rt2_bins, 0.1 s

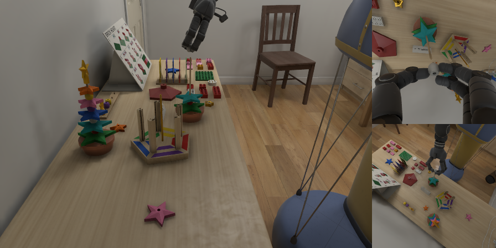R 716 7 1005, 39 26 -89, -19 96 20, 13, tips 0 -20 159, 15 17 161, -15 14 159. Camera 651 960 1245, 6 -87 -49, -100 -7 0

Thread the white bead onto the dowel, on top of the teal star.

0 128 128 126 128 128 128 255 128 127 129 128 128 128 128 128 128
